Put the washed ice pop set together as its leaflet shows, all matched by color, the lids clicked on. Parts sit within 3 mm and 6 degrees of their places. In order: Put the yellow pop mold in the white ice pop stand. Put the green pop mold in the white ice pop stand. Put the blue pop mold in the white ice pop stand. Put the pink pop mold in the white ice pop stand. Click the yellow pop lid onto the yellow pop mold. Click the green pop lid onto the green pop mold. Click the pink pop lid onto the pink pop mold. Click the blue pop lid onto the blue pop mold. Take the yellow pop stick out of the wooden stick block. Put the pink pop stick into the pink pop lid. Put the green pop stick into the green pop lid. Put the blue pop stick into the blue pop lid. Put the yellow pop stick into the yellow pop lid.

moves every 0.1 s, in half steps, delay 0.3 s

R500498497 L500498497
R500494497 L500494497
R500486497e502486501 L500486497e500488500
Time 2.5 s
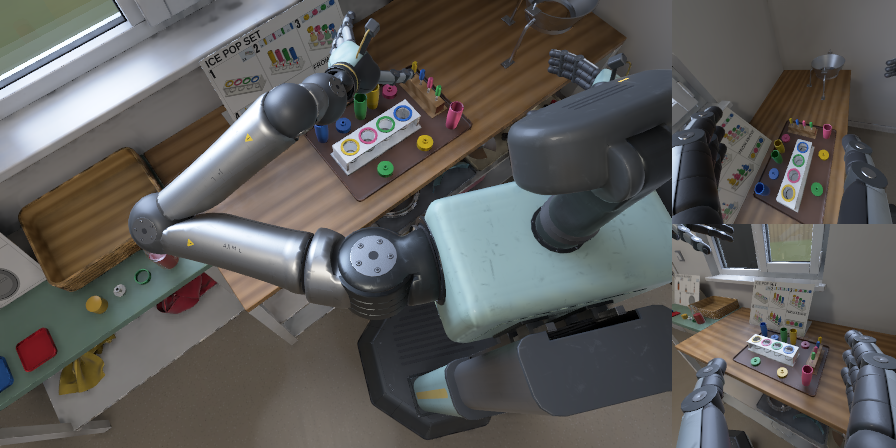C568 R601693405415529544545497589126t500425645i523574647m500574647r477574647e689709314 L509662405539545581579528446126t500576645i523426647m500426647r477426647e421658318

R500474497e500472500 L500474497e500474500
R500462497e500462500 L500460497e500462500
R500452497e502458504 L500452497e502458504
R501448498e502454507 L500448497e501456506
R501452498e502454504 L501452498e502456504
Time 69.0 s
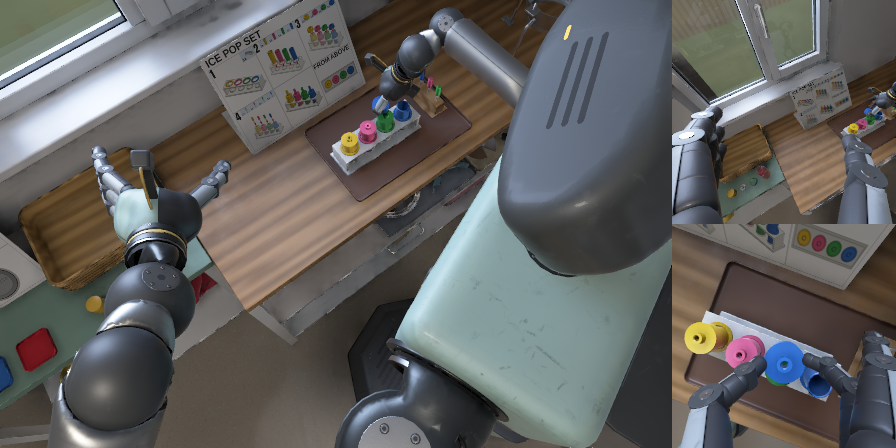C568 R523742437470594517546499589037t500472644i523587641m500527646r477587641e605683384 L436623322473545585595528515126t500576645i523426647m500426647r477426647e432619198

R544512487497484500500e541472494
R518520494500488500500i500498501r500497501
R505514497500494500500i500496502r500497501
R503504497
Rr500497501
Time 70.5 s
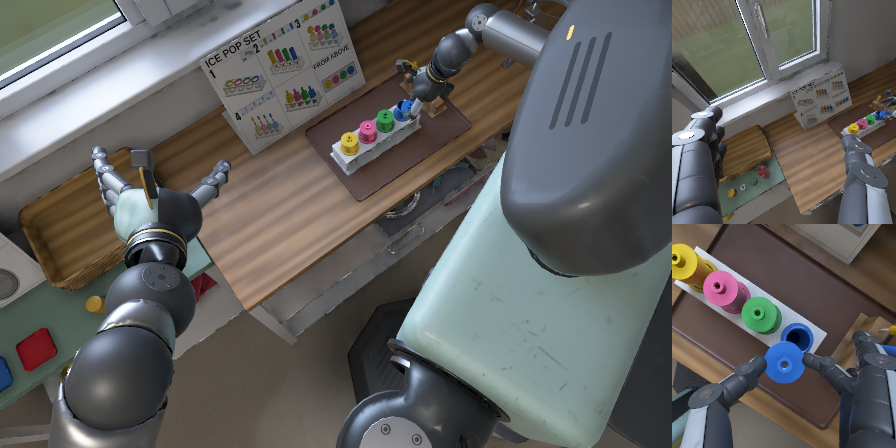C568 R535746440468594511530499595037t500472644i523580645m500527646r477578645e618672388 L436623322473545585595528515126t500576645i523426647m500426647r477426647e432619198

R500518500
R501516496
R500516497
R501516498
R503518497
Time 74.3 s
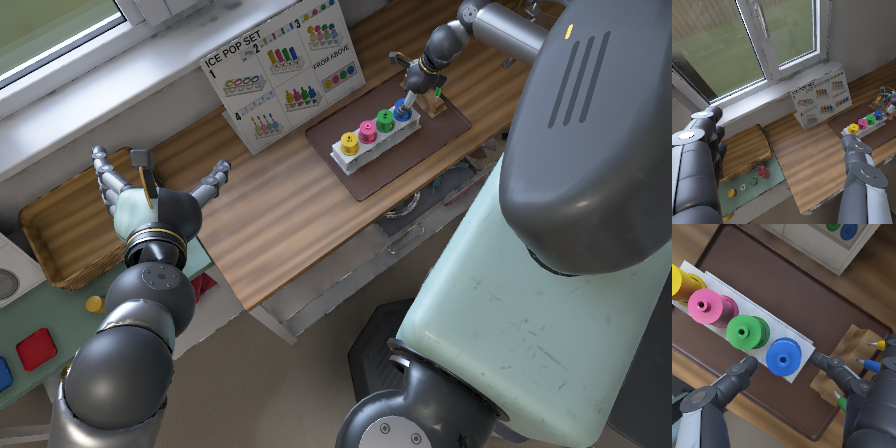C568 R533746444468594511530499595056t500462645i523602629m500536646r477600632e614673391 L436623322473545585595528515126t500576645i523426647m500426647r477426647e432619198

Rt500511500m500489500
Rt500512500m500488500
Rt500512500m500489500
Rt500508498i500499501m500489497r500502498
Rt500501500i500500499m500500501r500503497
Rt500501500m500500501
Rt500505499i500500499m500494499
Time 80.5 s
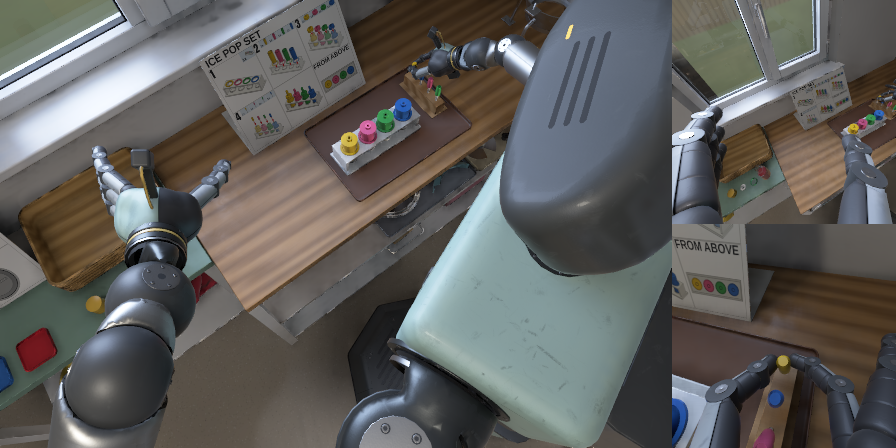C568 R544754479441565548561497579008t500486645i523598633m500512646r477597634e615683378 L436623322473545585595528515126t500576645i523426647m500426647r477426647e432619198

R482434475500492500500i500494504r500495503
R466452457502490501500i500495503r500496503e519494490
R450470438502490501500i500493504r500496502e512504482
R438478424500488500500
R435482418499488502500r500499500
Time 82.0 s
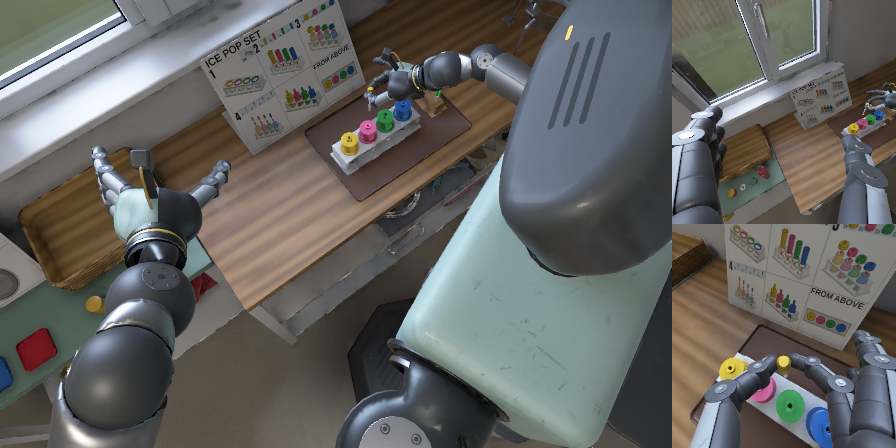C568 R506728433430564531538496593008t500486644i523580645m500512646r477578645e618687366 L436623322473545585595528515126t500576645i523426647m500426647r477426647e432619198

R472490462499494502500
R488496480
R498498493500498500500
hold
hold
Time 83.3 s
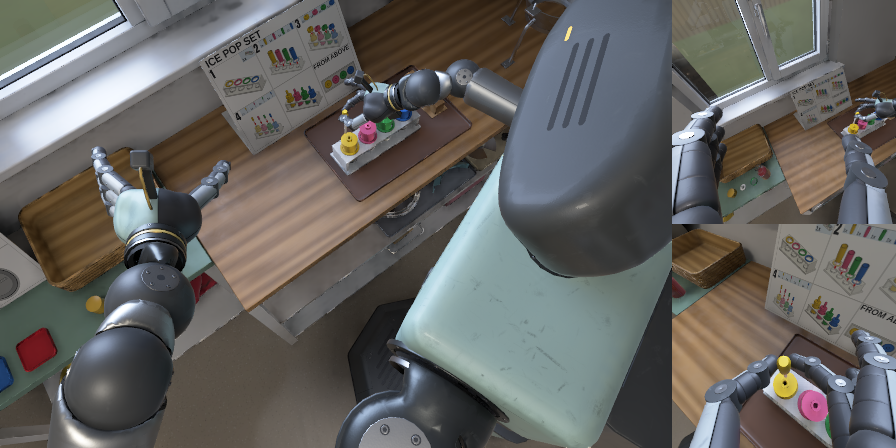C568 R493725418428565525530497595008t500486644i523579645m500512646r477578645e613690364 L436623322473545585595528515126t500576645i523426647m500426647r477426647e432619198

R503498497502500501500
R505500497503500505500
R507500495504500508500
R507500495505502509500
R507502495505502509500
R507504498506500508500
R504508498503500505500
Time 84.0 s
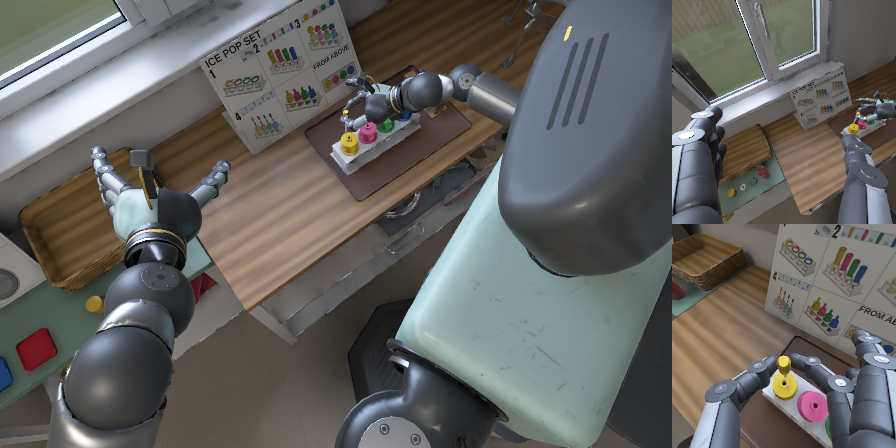C568 R494725417425561526530496595008t500486644i523579645m500512646r477578645e615690360 L436623322473545585595528515126t500576645i523426647m500426647r477426647e432619198

R504514498
R503516500
R501516498
R501512498
hold
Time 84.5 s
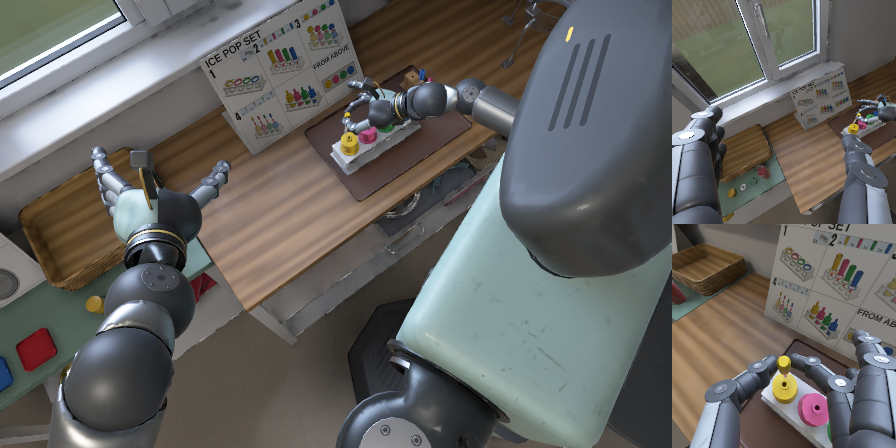C568 R495727417423557528530495595008t500486644i523579645m500512646r477578645e616691356 L436623322473545585595528515126t500576645i523426647m500426647r477426647e432619198

hold
hold
R501518498
R501536498
R501548498e492506494
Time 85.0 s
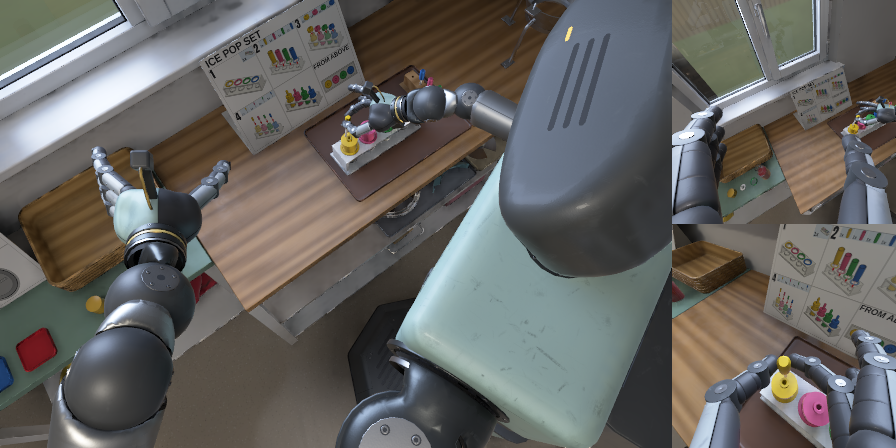C568 R495730417423557528531494595008t500486644i523579645m500512646r477578645e616692355 L436623322473545585595528515126t500576645i523426647m500426647r477426647e432619198

R503552500i500499500m500484492r500499500e491506495
R501546498e491506495
R501532498t500499502i500524484m500504504r500525484
R503514500t500501502m500502503
Rm500501503
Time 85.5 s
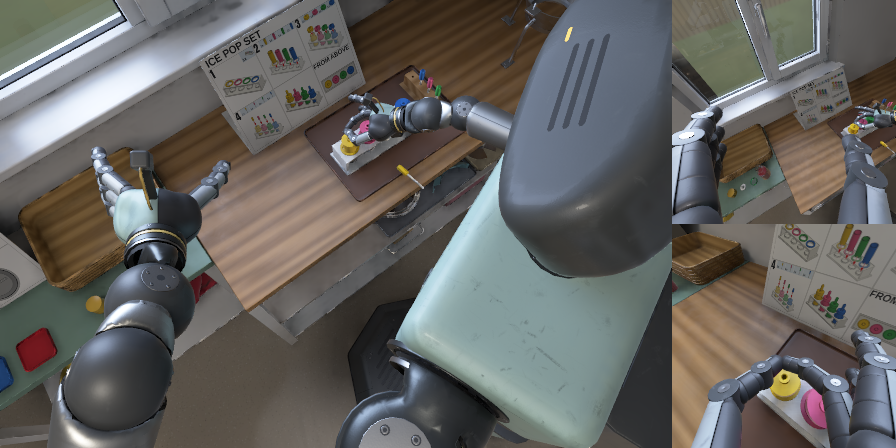C568 R495742417423557528530495595000t500491643i523578645m500503643r477577645e614693353 L436623322473545585595528515126t500576645i523426647m500426647r477426647e432619198

Rt500504501
Rt500502499i500502498m500497499r500502498
Rt500509496i500498501m500486494r500497503
Rt500511494i500493506m500483491r500494505
Rt500505498i500494505m500493497r500494505
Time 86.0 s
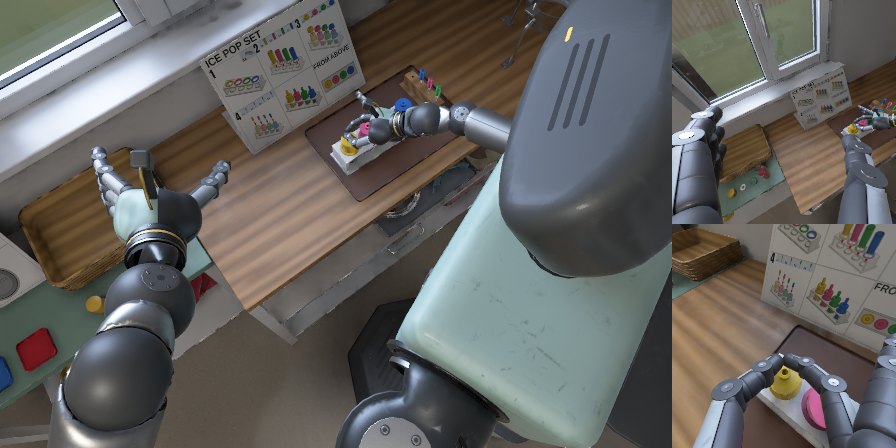C568 R495744417423557528531494595000t500491646i523602629m500506647r477602629e614693353 L436623322473545585595528515126t500576645i523426647m500426647r477426647e432619198

Rt500503499i500494505m500496498r500494505
Ri500494504r500494505
hold
Rt500503498i500497502r500499501
Ri500497502r500502498
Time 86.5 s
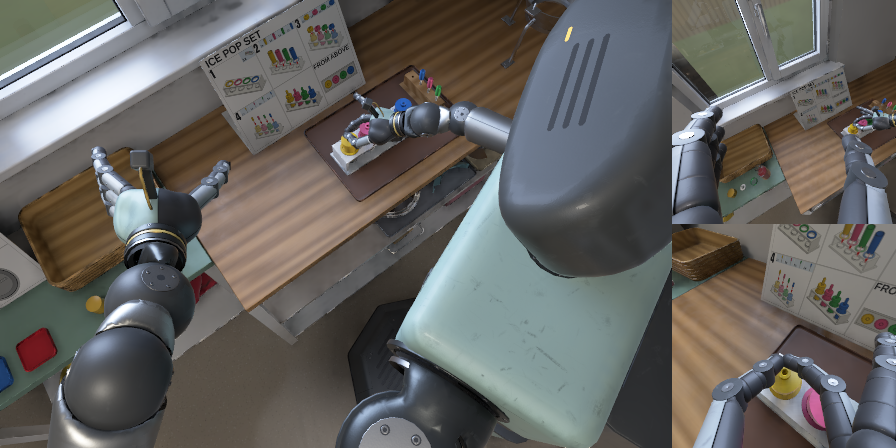C568 R495744417423557528531495595000t500491645i523595636m500505647r477595635e614693353 L436623322473545585595528515126t500576645i523426647m500426647r477426647e432619198

Ri500498501
Rt500502499m500496498
R507488504500502500500t500498499i500502499m500501499r500503498
R514478509500506500500t500488500i500508495m500513500r500503498
R534482525498508499500t500480500i500510492m500523501r500511491
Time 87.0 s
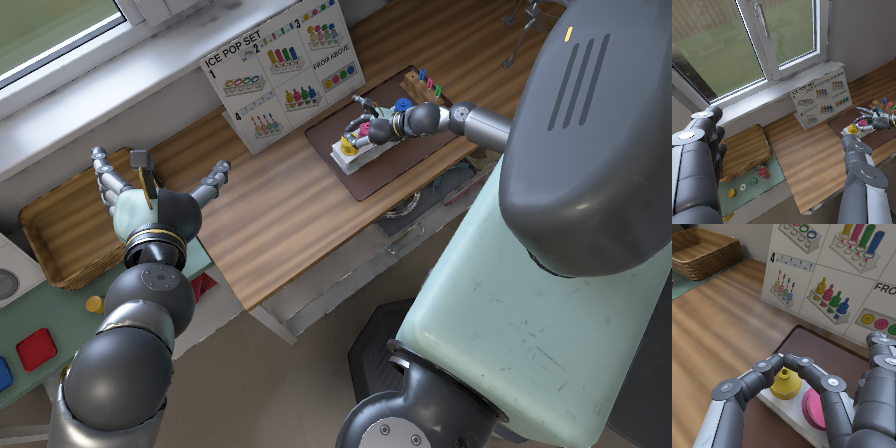C568 R495744417423557528531494595000t500491645i523590639m500505646r477592638e614693353 L436623322473545585595528515126t500576645i523426647m500426647r477426647e432619198

R558494542497512497500t500480501i500509492m500522501r500508493
R575500556498516496500t500486500r500507494
R583504563498516496500t500493500i500502498
R588504566495516496500i500505496
R586502565495518496500r500504496
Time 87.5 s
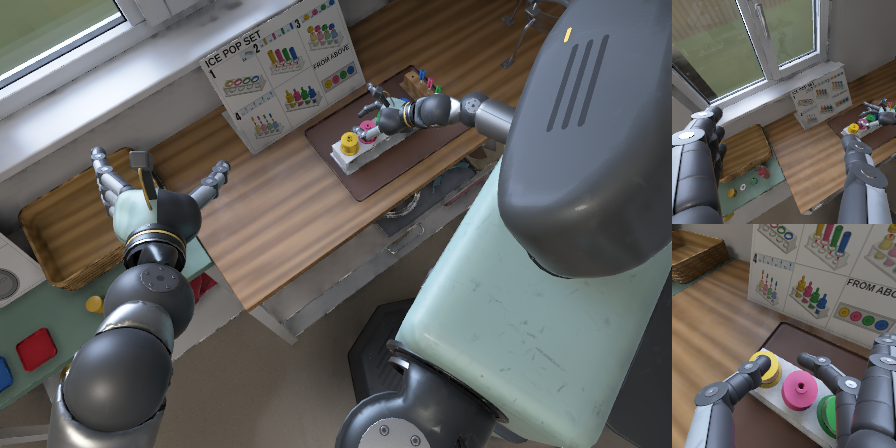C568 R506741426427559535539495592037t500472645i523598633m500526647r477598633e619690353 L436623322473545585595528515126t500576645i523426647m500426647r477426647e432619198

R585502567498518496500t500501500m500499500e525480513
R586504565498518496500t500501500e524480515
R588502566498518496500r500504496e519482515
R588502566498518496500r500504496e514482514
R585504564497518495500
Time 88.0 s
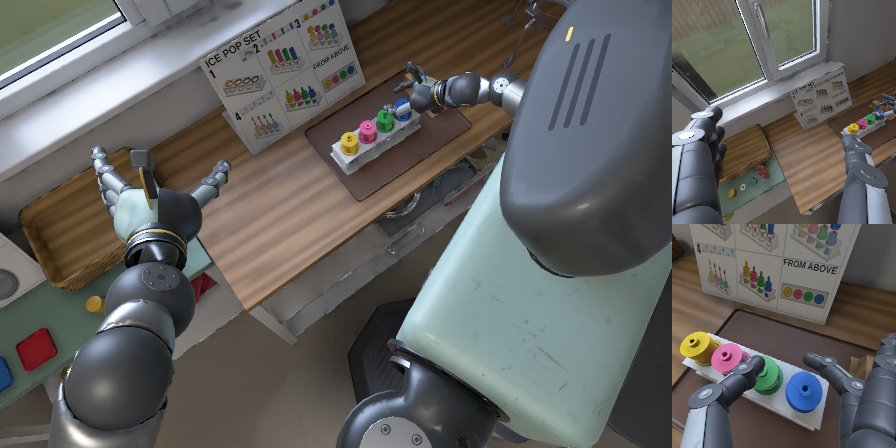C568 R530742445435562544554497584041t500470645i523601630m500528647r477600632e626685356 L436623322473545585595528515126t500576645i523426647m500426647r477426647e432619198

R583504563497518495500
R563502549498514496500
R545498534498508499500
R525498517500504500500
hold
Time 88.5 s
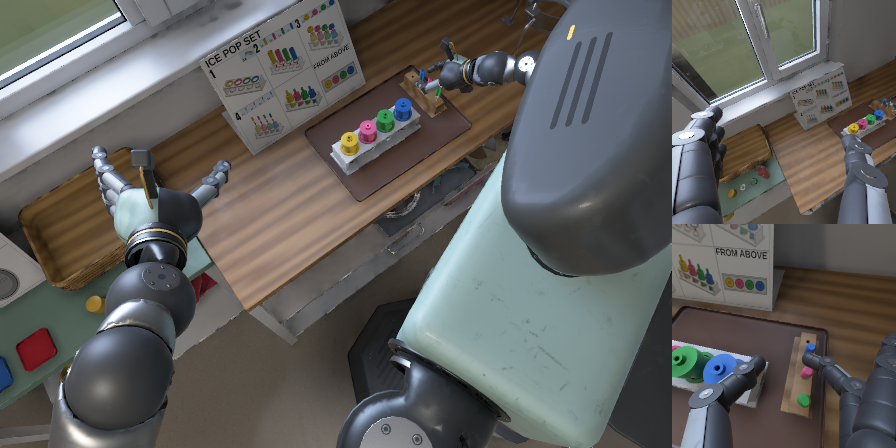C568 R551743462445566551566497575040t500470645i523602630m500528647r477600632e629681360 L436623322473545585595528515126t500576645i523426647m500426647r477426647e432619198

R501498498501502498500
hold
hold
R501512498t500501500m500498500r500503497
R498526499t500505500m500495500
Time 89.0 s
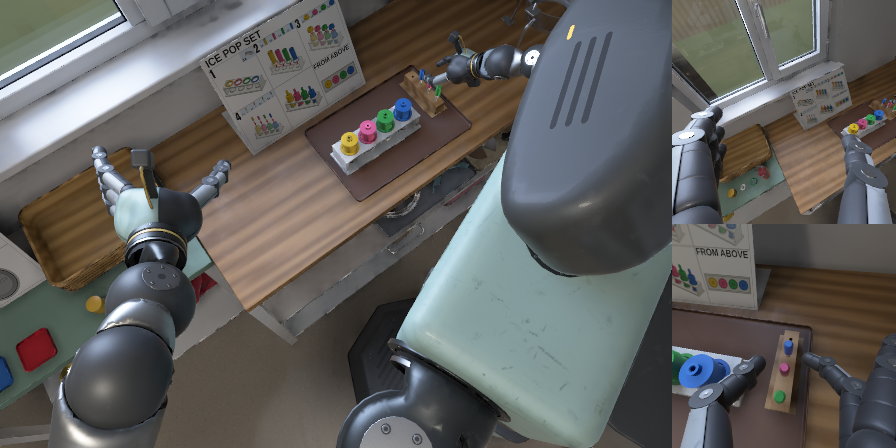C568 R554743464446566553567496574040t500470645i523602630m500528647r477600632e629680361 L436623322473545585595528515126t500576645i523426647m500426647r477426647e432619198

R500538497m500494500
R501542498t500505500m500494500
R500534497t500505500m500494500
R500520497t500505500m500494500
R501510498t500505500m500494500
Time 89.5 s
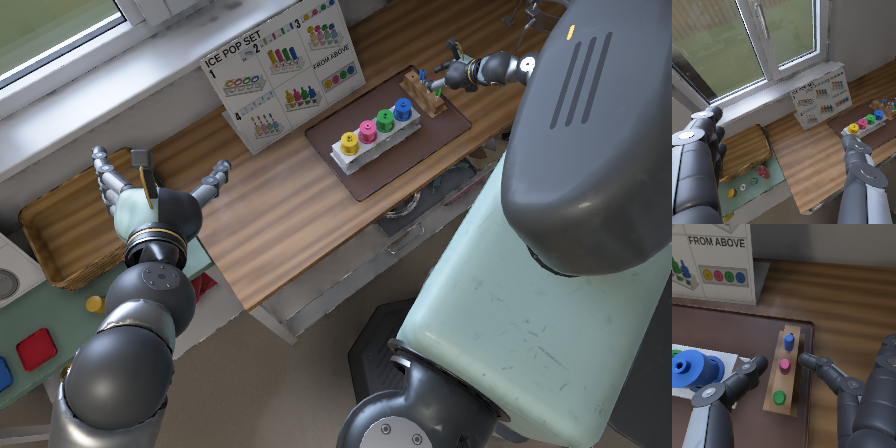C568 R554751465446566552567496574030t500474645i523602630m500522647r477599632e626683361 L436623322473545585595528515126t500576645i523426647m500426647r477426647e432619198

Rt500505500m500494500
R501498498t500505500m500494500
Rt500505500m500494500
Rt500505500m500494500
R501494498t500501500m500498499
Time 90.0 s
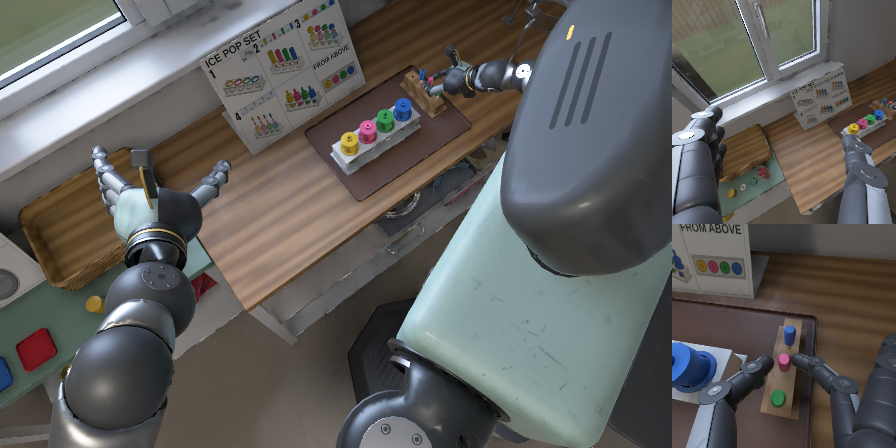C568 R554754465446566553568496574016t500481645i523602630m500514647r477599632e625684361 L436623322473545585595528515126t500576645i523426647m500426647r477426647e432619198

R501480498t500506498i500499500m500489495r500503498e512490504
R501460498t500511495i500497503m500481490r500499500
R501436498500498500500t500516493i500494505m500475487r500496503
R500416497500496500500i500493505m500477488r500494505
R490408490500490500500i500493505m500476488r500494505
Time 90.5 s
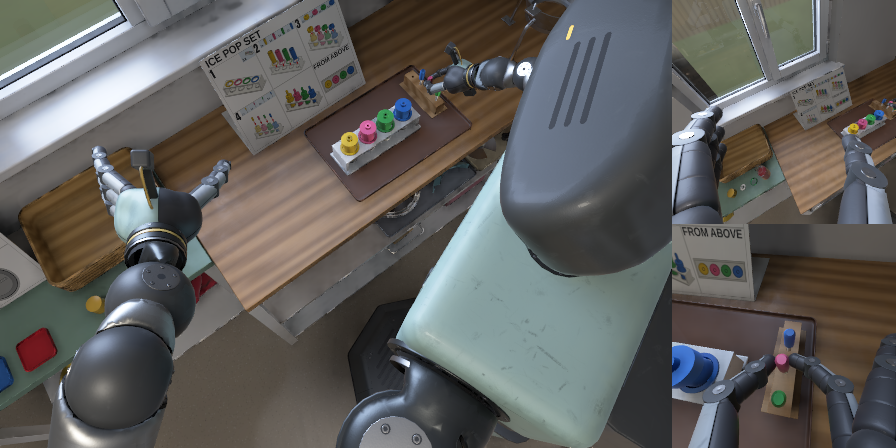C568 R554750465446566553568496574010t500483645i523599632m500511647r477600632e627682361 L436623322473545585595528515126t500576645i523426647m500426647r477426647e432619198

R475412480500484500500i500493505m500477488r500493505
R455430463499480502500i500493504r500494504
R440452451499480502500i500493504r500495503e509486515
R429474442500482500500i500495503r500494503e500496510
R421488438500482500500i500494503r500494503
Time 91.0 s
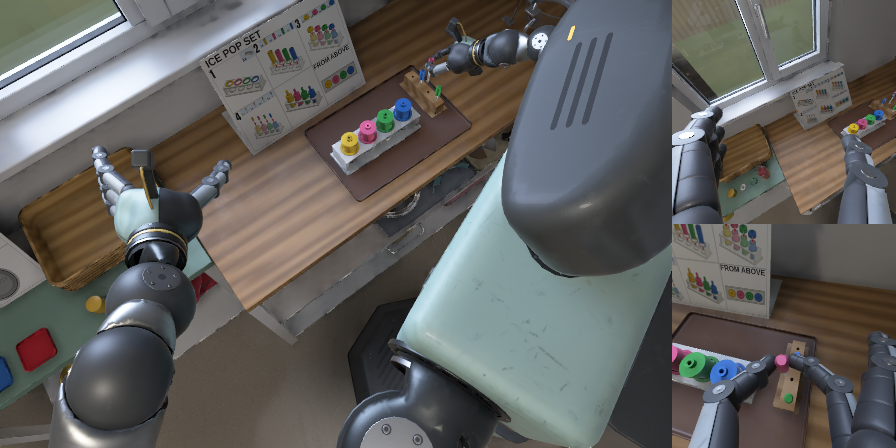C568 R548729460441566546559496580009t500484645i523590639m500511646r477590639e633676363 L436623322473545585595528515126t500576645i523426647m500426647r477426647e432619198

R421494438499482502500r500494503
R423496437500482500500r500494503
R422498434502482501500i500496502r500494503
R424498435500482503500
R426496439499484502500e475512518
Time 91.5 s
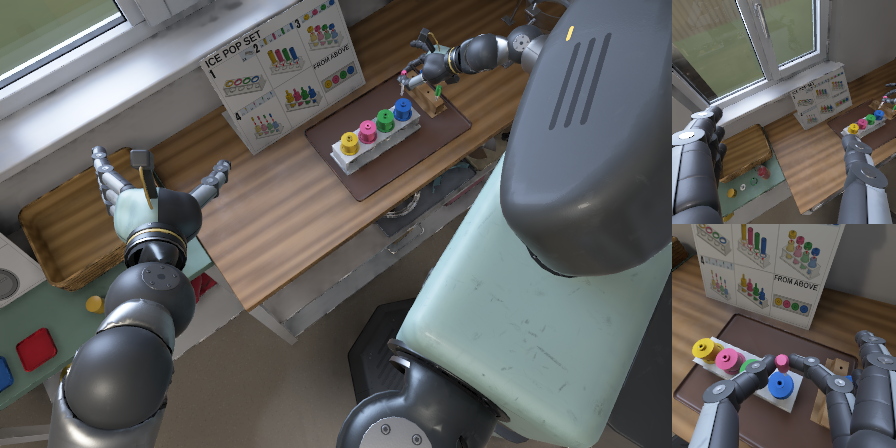C568 R527725443434567536545496589009t500484645i523581644m500511646r477582643e631677366 L436623322473545585595528515126t500576645i523426647m500426647r477426647e432619198

R429496442500484500500
R447496457500488500500
R467496471500492500500
R484496485
R498498493499498502500
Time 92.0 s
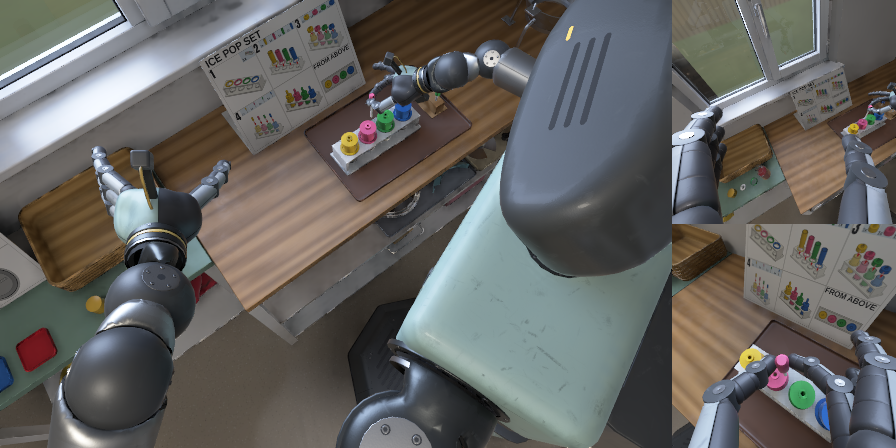C568 R508725428430566526532496595009t500484645i523579645m500511646r477578645e624682369 L436623322473545585595528515126t500576645i523426647m500426647r477426647e432619198

hold
hold
R510504500
R514508501497500500500
R513512500
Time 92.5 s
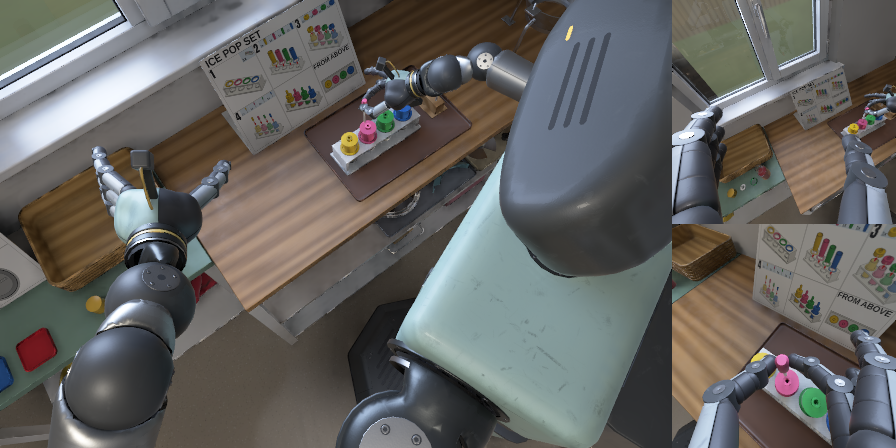C568 R506725426429566525530497595009t500484645i523579645m500511646r477578645e623682369 L436623322473545585595528515126t500576645i523426647m500426647r477426647e432619198

R507516498
R503518497
R501520498
R501530498
R501542498
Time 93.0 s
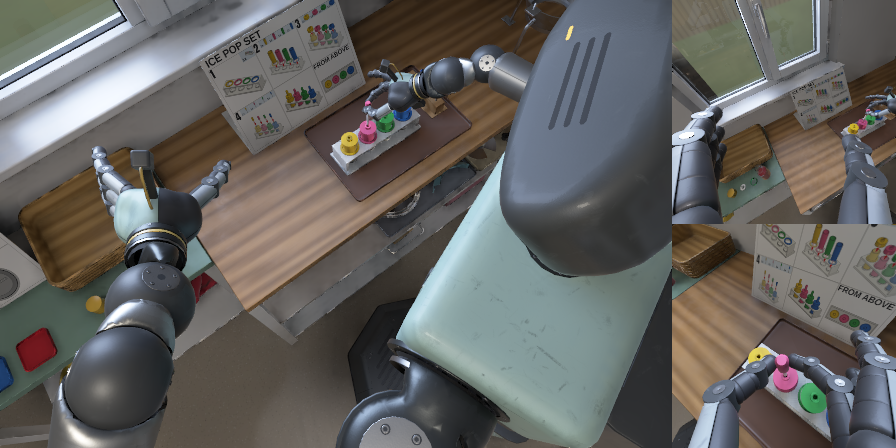C568 R508729426429566524530498595009t500484645i523579645m500511646r477578645e624682367 L436623322473545585595528515126t500576645i523426647m500426647r477426647e432619198

R501548498
R501548498
R503540497
R501526498
R501512498
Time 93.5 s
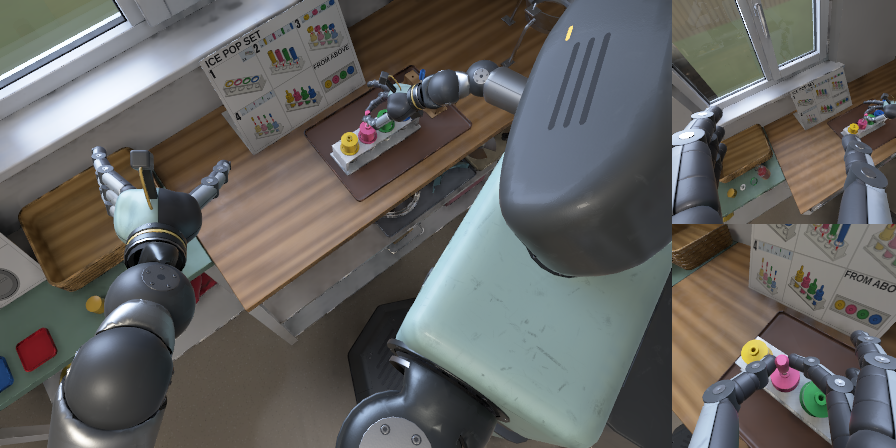C568 R508740426429566523530498595009t500484645i523579645m500511646r477578645e621685364 L436623322473545585595528515126t500576645i523426647m500426647r477426647e432619198

hold
hold
Rt500508497m500488495
R501500498t500500499m500499500
Rt500499500m500501500
Rt500499500
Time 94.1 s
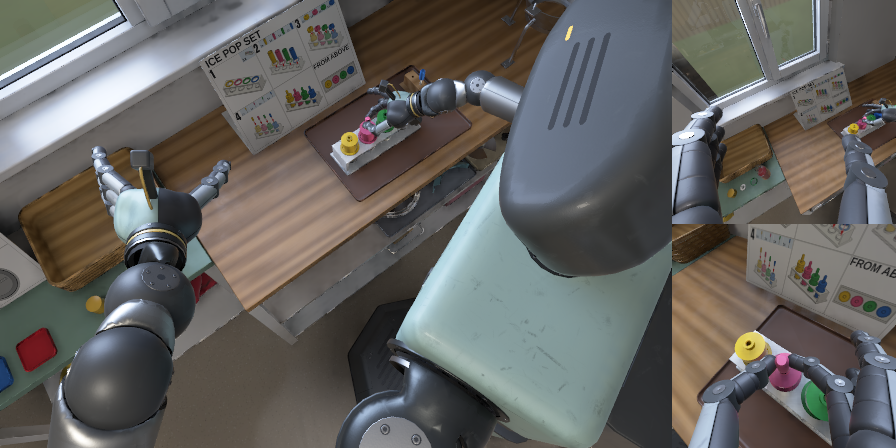C568 R508744426429566524530498595009t500484645i523579645m500511646r477578645e620686363 L436623322473545585595528515126t500576645i523426647m500426647r477426647e432619198

Rt500499500m500500499
R501496498t500499500m500500499
R501480498t500495500i500502499m500505500r500502499
R504466501t500490500i500512493m500512500r500513493
R513466506500502500500t500488500i500518489m500514500r500514492
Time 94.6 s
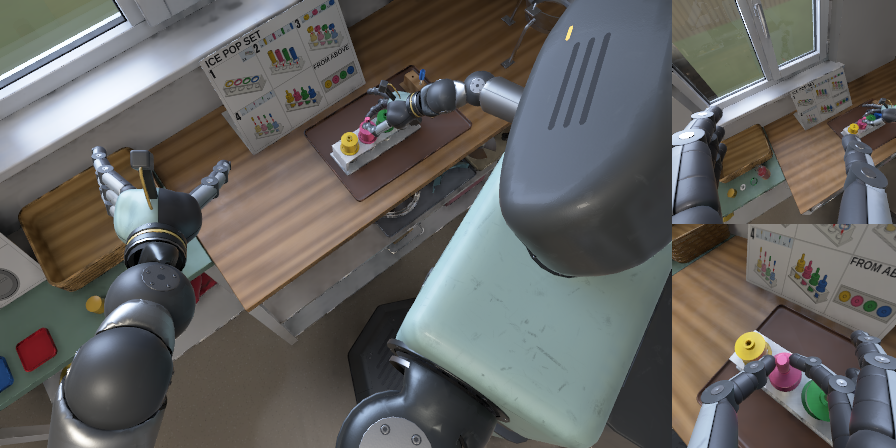C568 R508744426429566524530498595013t500482645i523579645m500513647r477578645e620686363 L436623322473545585595528515126t500576645i523426647m500426647r477426647e432619198

R527478514500506500500t500490500i500519488m500512500r500516490
R550492528500510500500t500495500i500514490r500513491
R569502538502514501500m500503500r500511492
R581508546502516501500i500503497e533480485
R586510550501516498500i500504497r500503497
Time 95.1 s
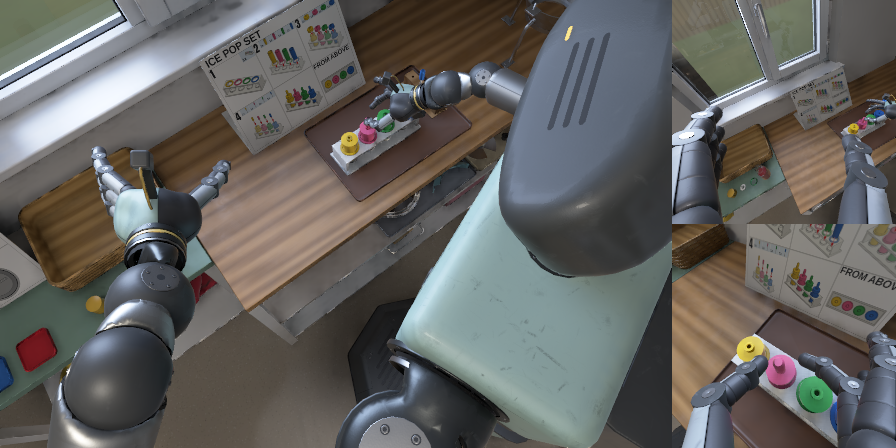C568 R512738429430566526533498594038t500471645i523597634m500526646r477593637e624684363 L436623322473545585595528515126t500576645i523426647m500426647r477426647e432619198

R588510551501516498500
R585510548500516500500
R585508548501516498500i500501499r500504497
R586508550501518498500r500504496
R581508546501516498500
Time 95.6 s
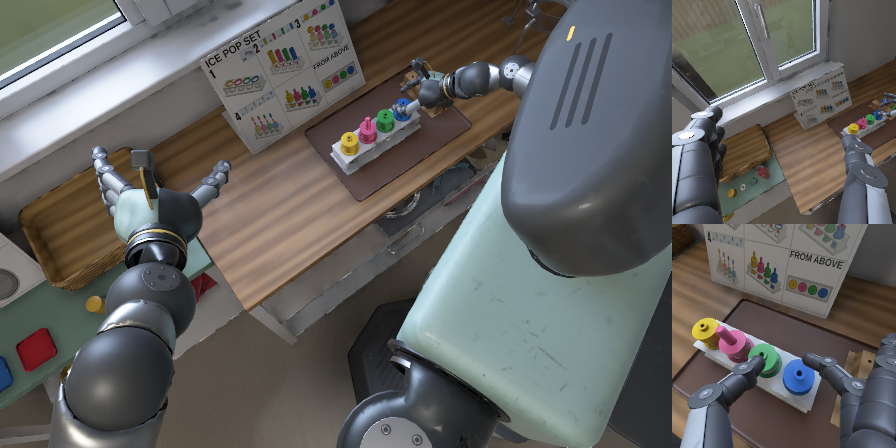C568 R534740442434566536546498589041t500470645i523602630m500528646r477600632e632679359 L436623322473545585595528515126t500576645i523426647m500426647r477426647e432619198

R578508543501516498500r500501499e513488500
R559506535502512501500
R539504522502508501500
R519500508
R506498499
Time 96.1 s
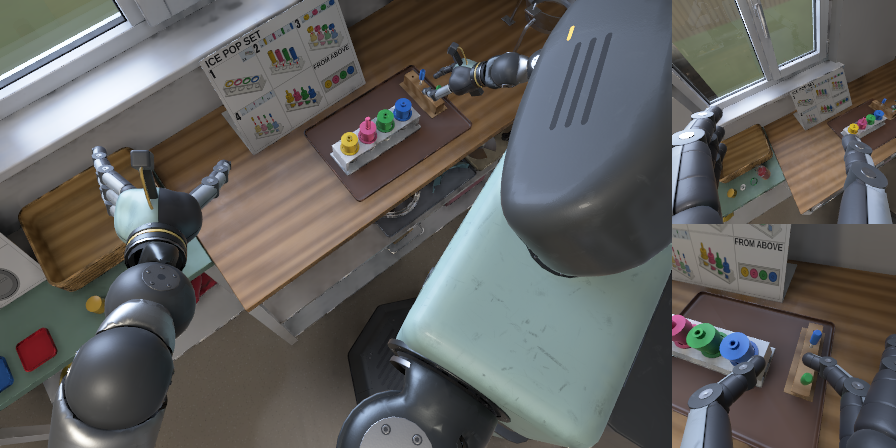C568 R556743455441567546559497581041t500470645i523602629m500528646r477603629e636676358 L436623322473545585595528515126t500576645i523426647m500426647r477426647e432619198

hold
hold
hold
hold
R501512498t500504500m500497500
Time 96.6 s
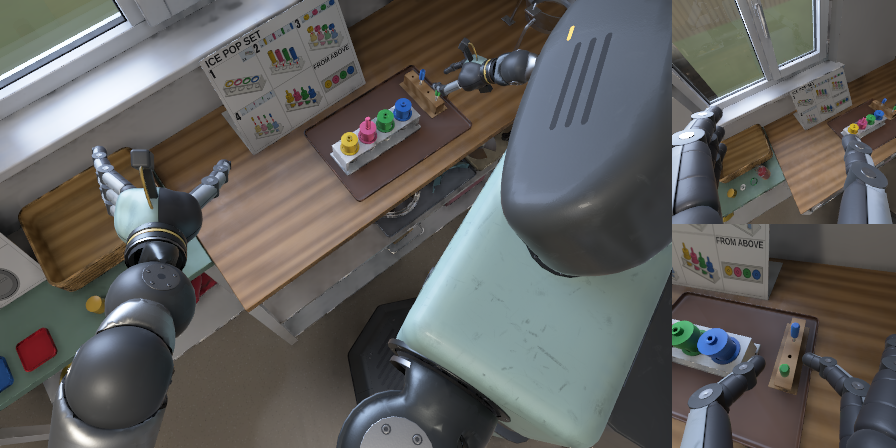C568 R559743457442566547561497579041t500470645i523602629m500528646r477603629e636676358 L436623322473545585595528515126t500576645i523426647m500426647r477426647e432619198

R501526498t500505500m500495500
R501538498t500505500
R501542498t500505500m500495500
R500534497t500505500m500495500
R503522497t500505500
R501510498t500505500m500495500
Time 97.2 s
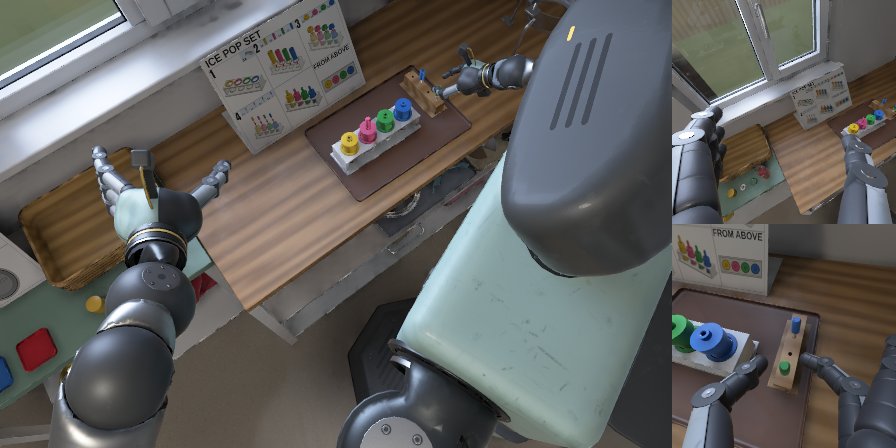C568 R559750457442566547561497580032t500474645i523602629m500524646r477603629e633678358 L436623322473545585595528515126t500576645i523426647m500426647r477426647e432619198

R501502498t500505500m500495500
Rt500505500
Rt500505500m500495500
Rt500505500m500495500
Rt500505500
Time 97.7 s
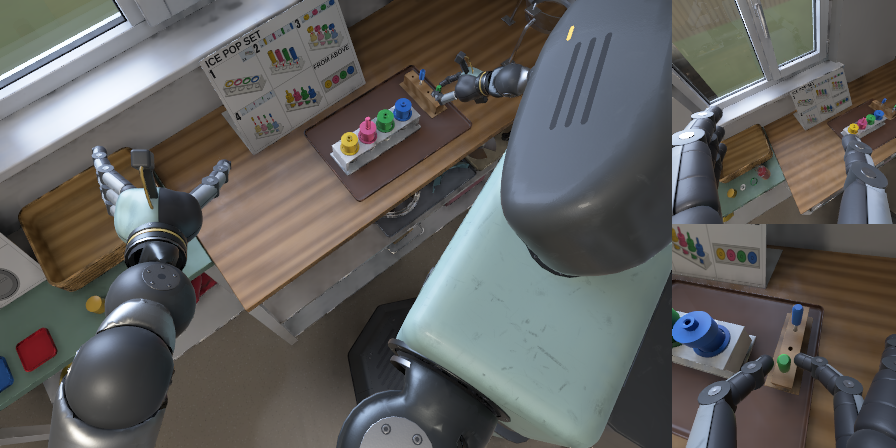C568 R559754457442566547561497579019t500481645i523602629m500517646r477603629e632680358 L436623322473545585595528515126t500576645i523426647m500426647r477426647e432619198

Rt500501500m500499500
R501496498t500506498i500498502m500490496r500498502
R501482498t500511495i500494505m500481491r500494505
R501462498t500515493m500476488
R500438497i500494505r500494505
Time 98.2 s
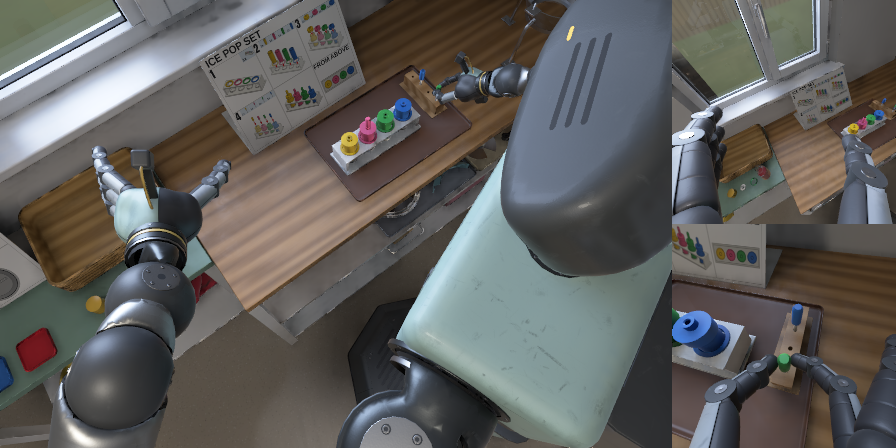C568 R559754457442566547561497579013t500485645i523602629m500515647r477603629e632679358 L436623322473545585595528515126t500576645i523426647m500426647r477426647e432619198

R500420497500496500500t500515493i500494505m500477489r500494505e529468506
R489412494500492500500i500494505r500494505e530462514
R476412488500488500500i500493505r500493505
R455430476500484500500
R435446465500482500500
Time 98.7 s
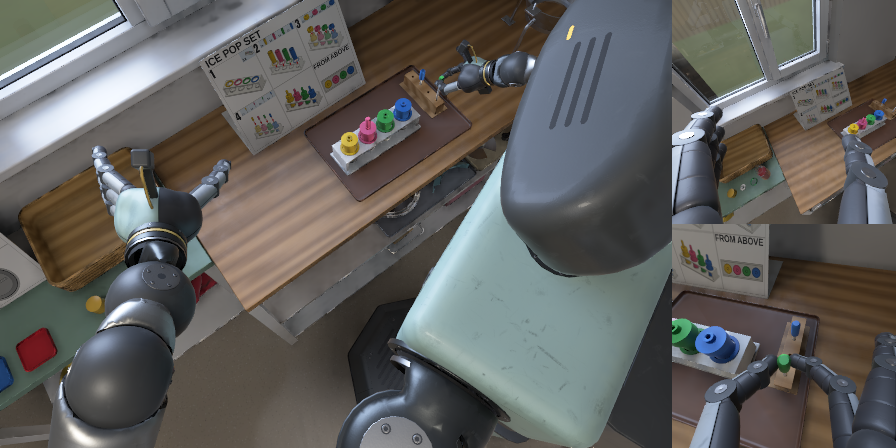C568 R559740457441566546559496580009t500486644i523595636m500513646r477595636e638673359 L436623322473545585595528515126t500576645i523426647m500426647r477426647e432619198

R422470460500482500500i500498501r500497502
R416486455499482502500i500497501r500497502
R414494453499482502500e480510528
R414496453500482500500i500496502e478508531
R420496456502482501500i500494503e473512530
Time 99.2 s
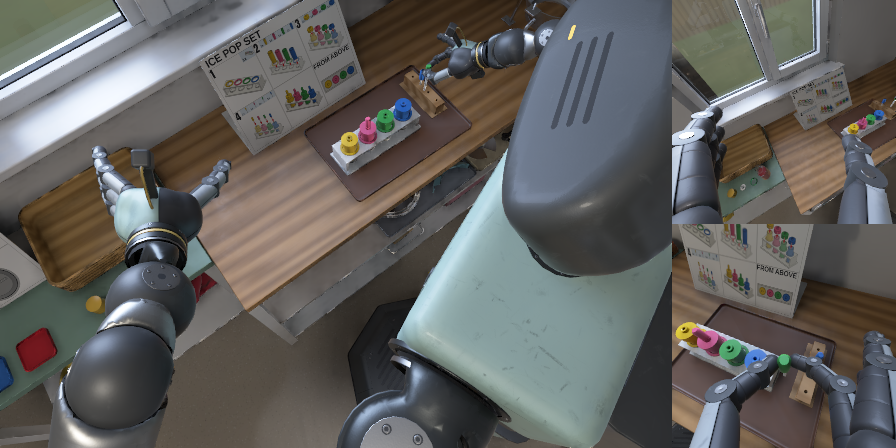C568 R543726449435566537547496588009t500486644i523588640m500513646r477588640e637672364 L436623322473545585595528515126t500576645i523426647m500426647r477426647e432619198

R423494458500484503500e472514528
R444496467499488502500i500495503
R464496478500492500500i500496502
R482498488
R497498495500498500500
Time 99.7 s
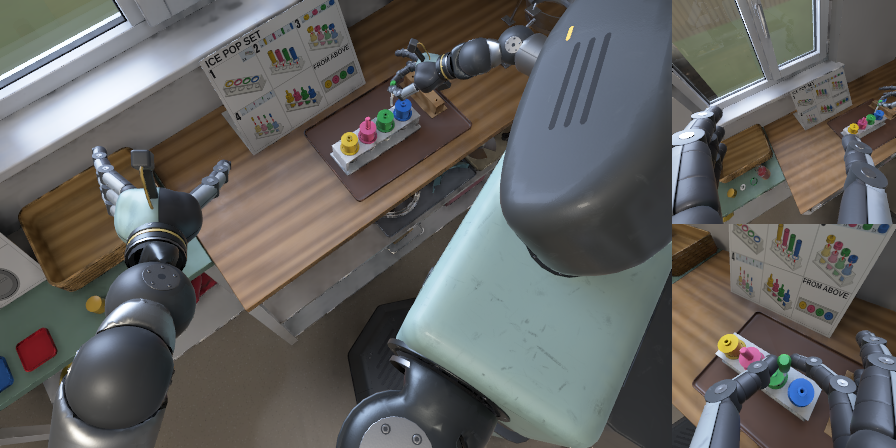C568 R521725437430566527533497595009t500486644i523581644m500513646r477586642e631674371 L436623322473545585595528515126t500576645i523426647m500426647r477426647e432619198

hold
hold
R512502494501500498500
R519504492503500497500
R516510493503500497500
